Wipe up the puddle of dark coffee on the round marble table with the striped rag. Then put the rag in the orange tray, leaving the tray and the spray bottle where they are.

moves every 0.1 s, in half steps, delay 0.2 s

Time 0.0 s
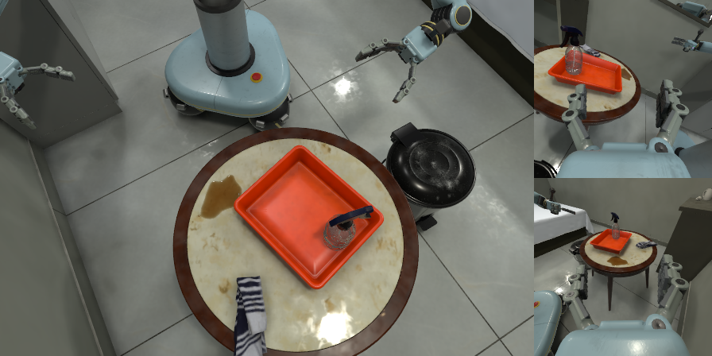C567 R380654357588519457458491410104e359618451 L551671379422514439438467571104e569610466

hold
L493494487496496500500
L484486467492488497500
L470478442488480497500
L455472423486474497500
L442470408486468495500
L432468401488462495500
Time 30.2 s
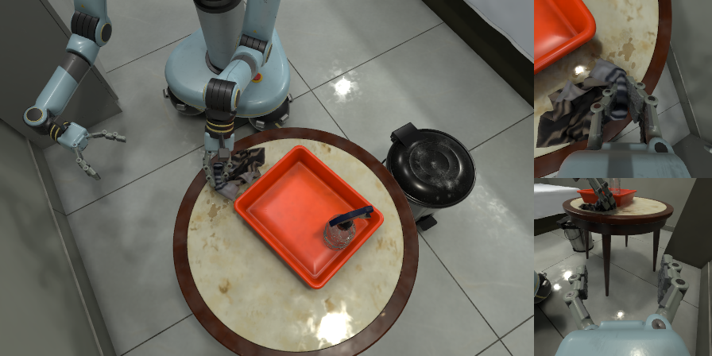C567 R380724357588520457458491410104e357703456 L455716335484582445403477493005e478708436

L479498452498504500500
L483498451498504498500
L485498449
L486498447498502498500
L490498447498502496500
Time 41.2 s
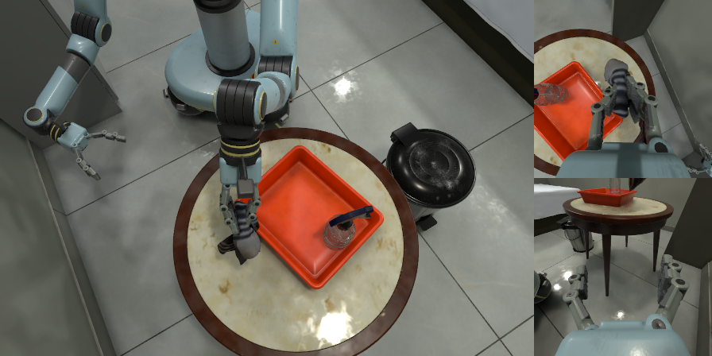C567 R380724357588519457458491410104e357703456 L481661294493578438401487494005e496673382

L582482566501516490500
L582500566505520486500
L578524563507522486500
L564548554507516488500
L538574535506500494500
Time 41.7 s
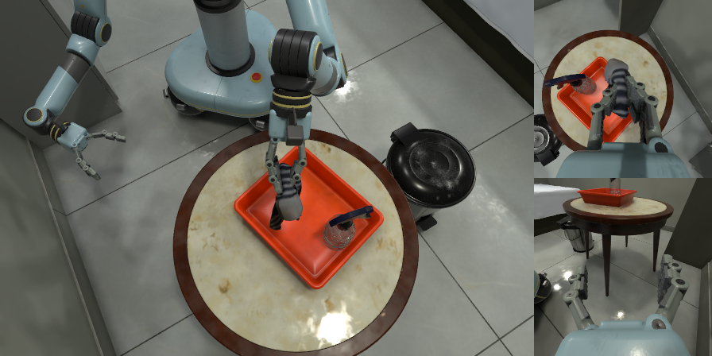C567 R380724357588519457458491410104e357703456 L501657311492577437400495507005e524676388

L515592517506488498500
L505598508506484498500
L502596506504484498500
L500596506504484498500
L502594506504484498500
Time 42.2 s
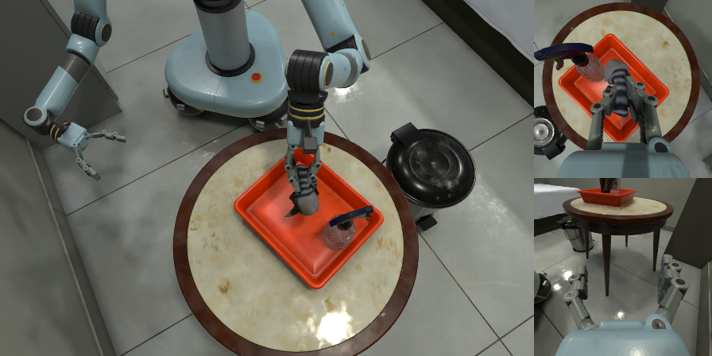C567 R380724357588520457458491410104e357703456 L508678317497580441400499503005e539682403

L502590506502484498500
L502580506502486498500
L500566504
L500554502
L500548502
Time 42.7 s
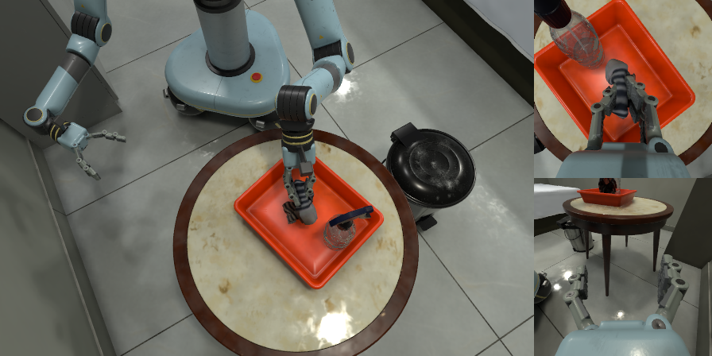C567 R380724357588520457458491410104e357703456 L509702319506582443401500489005e533694413

L500538502
L500518500
hold
hold
L500498502
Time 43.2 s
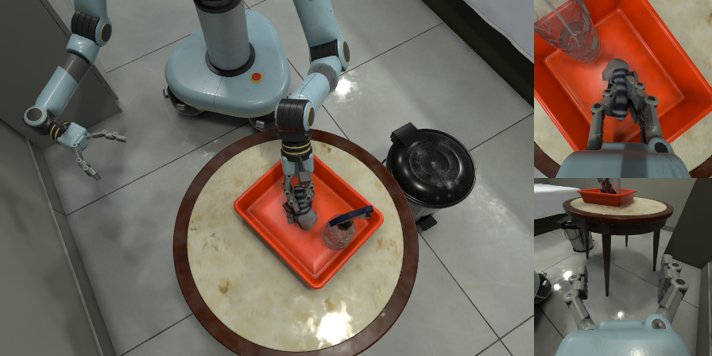C567 R380723357588520457458491410104e357703456 L509711319506582443401500489005e531698418

L500498502500500500540
L500500502500500500540
L500500500500500500540
L500500500500500500540
L500498500500500500537
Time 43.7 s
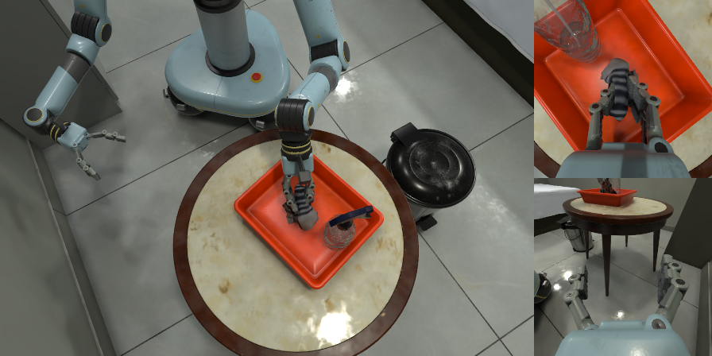C567 R380724357588520457458491410104e357703456 L509711319506582443401500489019e531698418

hold
hold
hold
L500496502
L500472504
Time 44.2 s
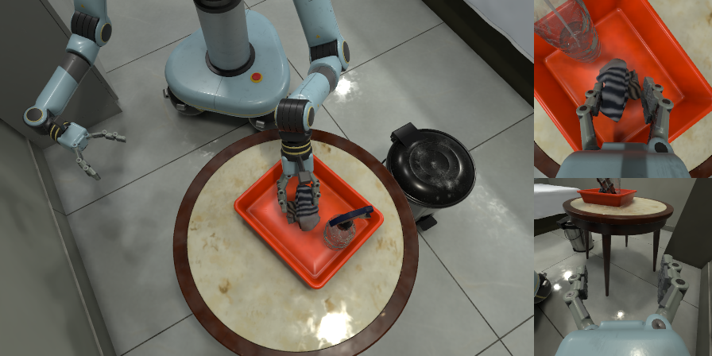C567 R380724357588520457458491410104e357703456 L508711319506582443401500489063e531698418

L499438510
L499414516
L499410520
L496410534498500500500
L495412550494502500500
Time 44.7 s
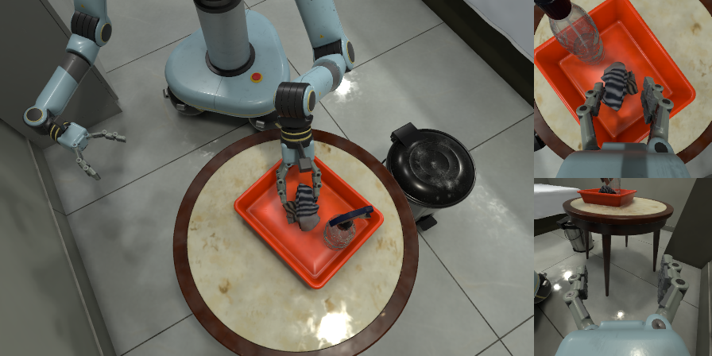C567 R380723357588519457458491410104e357703456 L508698321506582443401500489063e533695415

L494424554492502499500
L497444548494502500500
L498468530
hold
hold
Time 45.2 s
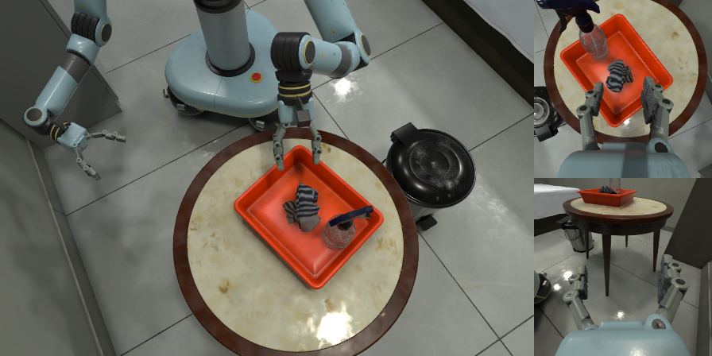C567 R380724357588519457458491410104e357703456 L507680332506579439400500490063e542688412

hold
hold
hold
hold
hold
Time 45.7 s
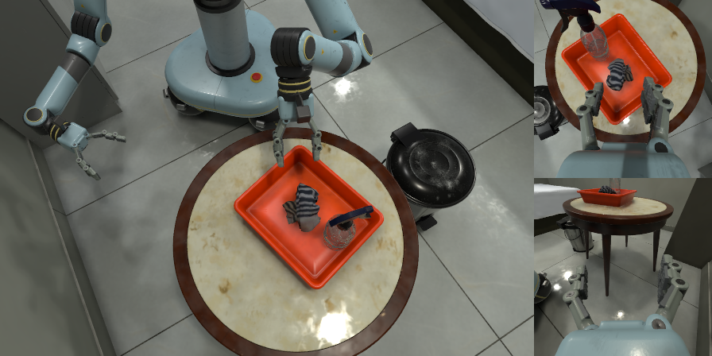C567 R380723357588520457458491410104e357703456 L507679333506579439400500491063e542687412

hold
hold
hold
hold
hold
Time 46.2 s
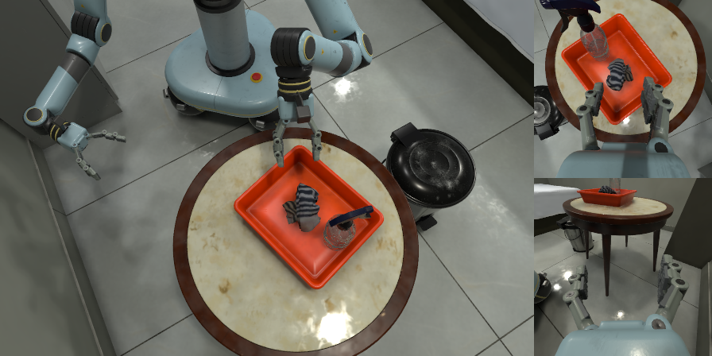C567 R380724357588520457458491410104e357703456 L507679333506579439400500491063e542687412

hold
hold
hold
hold
hold
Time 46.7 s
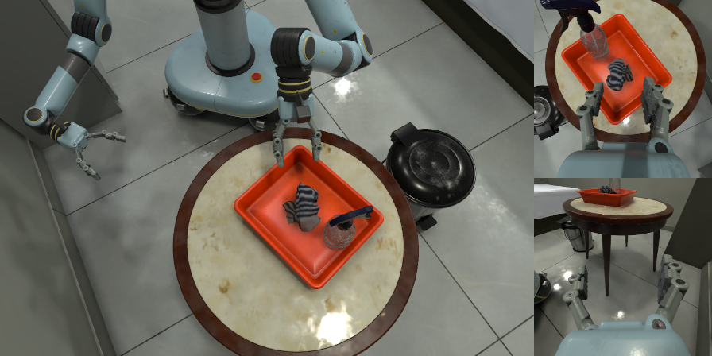C567 R380724357588520457458491410104e357703456 L507679333506579439400500491063e542687412

done
